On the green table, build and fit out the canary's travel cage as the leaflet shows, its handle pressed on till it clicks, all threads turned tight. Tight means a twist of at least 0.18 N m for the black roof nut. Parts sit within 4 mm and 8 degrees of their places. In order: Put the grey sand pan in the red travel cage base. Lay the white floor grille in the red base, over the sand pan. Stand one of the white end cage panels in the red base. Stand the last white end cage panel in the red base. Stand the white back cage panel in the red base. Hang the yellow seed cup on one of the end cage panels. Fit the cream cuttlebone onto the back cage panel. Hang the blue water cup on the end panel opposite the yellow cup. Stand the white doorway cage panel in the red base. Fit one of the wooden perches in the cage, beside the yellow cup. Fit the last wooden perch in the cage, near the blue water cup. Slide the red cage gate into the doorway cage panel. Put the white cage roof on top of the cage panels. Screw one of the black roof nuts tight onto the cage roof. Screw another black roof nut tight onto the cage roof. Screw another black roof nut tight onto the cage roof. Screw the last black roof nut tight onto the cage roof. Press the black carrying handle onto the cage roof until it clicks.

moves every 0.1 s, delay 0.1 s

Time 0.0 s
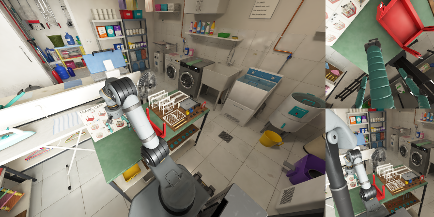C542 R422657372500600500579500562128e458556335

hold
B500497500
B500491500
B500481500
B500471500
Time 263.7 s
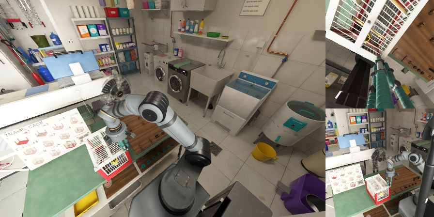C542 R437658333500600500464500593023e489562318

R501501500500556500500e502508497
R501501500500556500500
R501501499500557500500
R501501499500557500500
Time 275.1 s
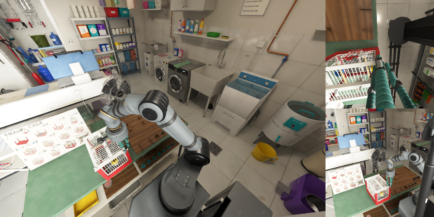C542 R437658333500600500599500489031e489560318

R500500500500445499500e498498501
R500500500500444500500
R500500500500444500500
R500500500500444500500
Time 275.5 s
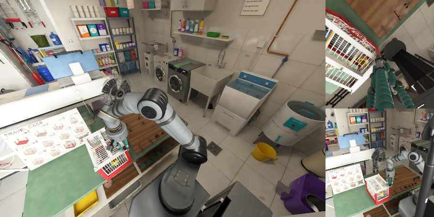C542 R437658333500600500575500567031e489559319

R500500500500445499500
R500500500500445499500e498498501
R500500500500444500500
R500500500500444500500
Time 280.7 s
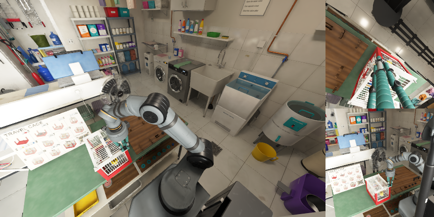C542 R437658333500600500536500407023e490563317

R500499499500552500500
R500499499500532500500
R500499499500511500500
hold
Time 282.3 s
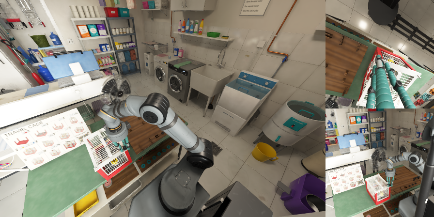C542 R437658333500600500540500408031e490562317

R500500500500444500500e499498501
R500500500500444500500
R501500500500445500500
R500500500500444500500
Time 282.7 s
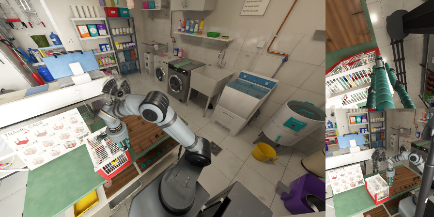C542 R437658333500600500595500469031e489561318

R499500501500444500500
R500500500500445499500
R500500500500445499500
R500500500500444500500e499499501
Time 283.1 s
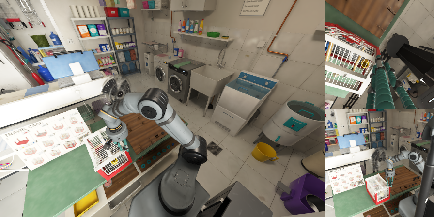C542 R437658333500600500587500550031e489558319

R500500500500444500500
R501500500500445500500
R500500500500445500500
R499500500500445499500
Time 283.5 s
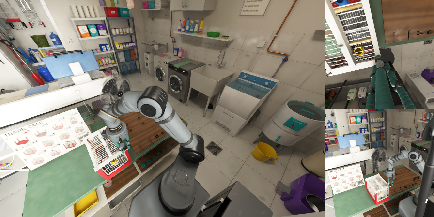C542 R437658333499600500521500598031e488557319

R500500500500444499500
R500500500500444500500
R501500500500444500500e500500500
R500500500500444500500
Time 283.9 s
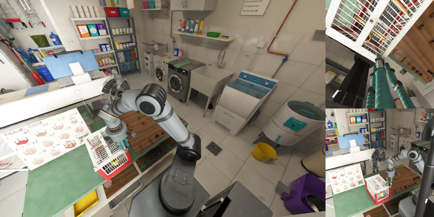C542 R437658333500600500442500581031e487555320

R500500500500445500500
R500500500500445499500
R500500500500444499500
R500500500500444500500
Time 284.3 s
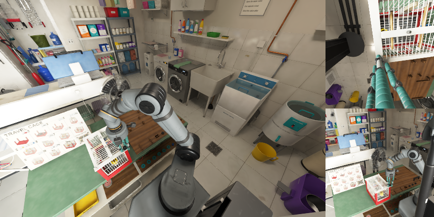C542 R437658333500600500401500511031e487555320

R500500500500445500500
R500500500500449500500
R500500500500467500500
hold
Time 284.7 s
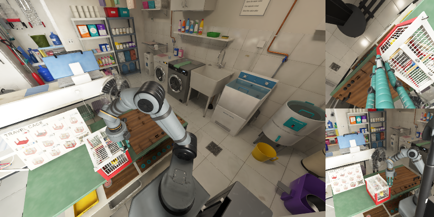C542 R437658333500600500424500435031e486553321

hold
hold
R500500500500500500469
hold
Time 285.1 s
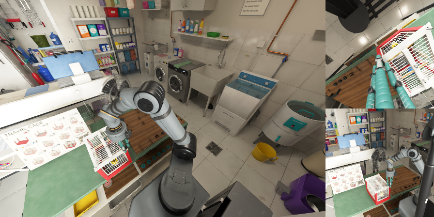C542 R437658333500600500431500428031e486553321

R500500500
hold
hold
hold
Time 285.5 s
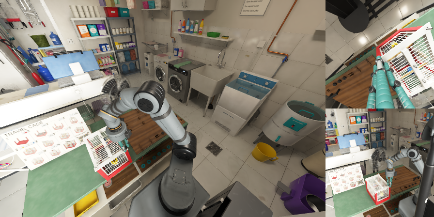C542 R437658333500600500431500428024e486553321

R501500499500504500500e501503499
R501500499500523500500e502503499
R501500499500544500500
R501500499500554500500
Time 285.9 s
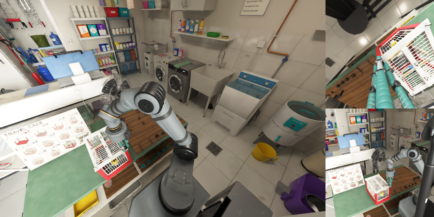C542 R437658333500600500421500438023e486554320

R501500499500556500500
R501500499500557500500e503505498
R501500499500557500500
R501500499500556500500
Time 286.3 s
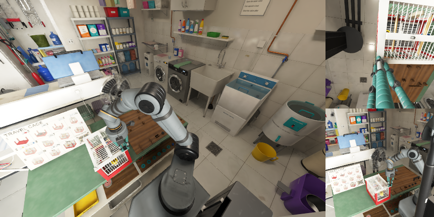C542 R437658333500600500401500515023e487555320

R501500499500555500500
R501500499500556500500
R501500499500556500500
R501500499500556500500
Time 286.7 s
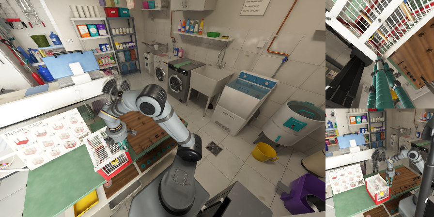C542 R437658333500600500446500584023e488556320

R500499499500555500500e502505498
R500499499500555500500
R500499499500555500500
R500499499500556500500
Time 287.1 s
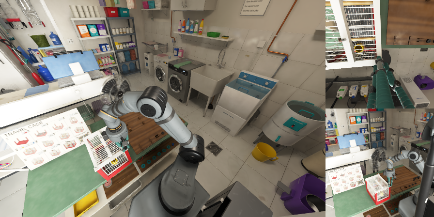C542 R437658333500600500526500597023e488558319

R500499499500556500500
R500499499500556500500
R500499499500556500500e503506497
R500499500500556500500
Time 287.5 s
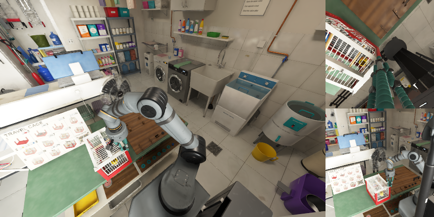C542 R437658333500600500589500545023e488558319

R500499500500556500500
R500499500500556500500
R500499500500555500500
R500499500500555500500
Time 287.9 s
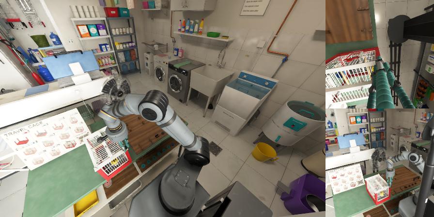C542 R437658333500600500593500464023e489561318

R501499500500556500500e502507497
R501499500500556500500
R501499500500556500500
R501499500500556500500
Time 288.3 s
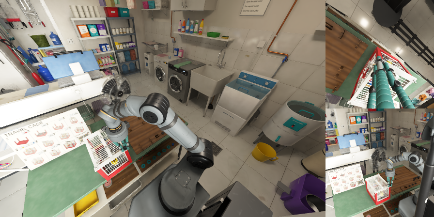C542 R437658333500600500536500407023e490563317

R501499500500552500500
R501499500500532500500
R501499499500512500500
hold
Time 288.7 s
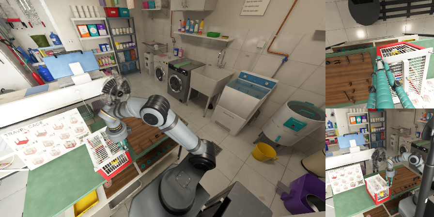C542 R437658333500600500468500405023e490564316

hold
R501499499500499500510
R501499499500499500508
hold
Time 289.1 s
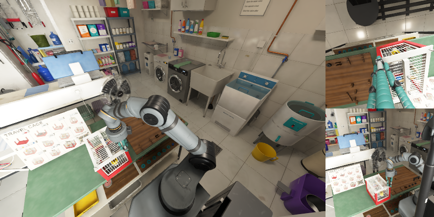C542 R437658333500600500466500406023e490565316

hold
R500500501500496500500
R500500501500476500500
R500500500500456500500
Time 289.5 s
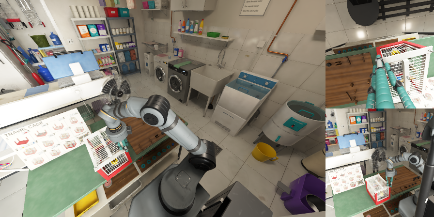C542 R437658333500600500468500405031e491564316

R500500500500446500500e499499501
R500500500500444500500
R500500500500444500500
R500500500500445500500
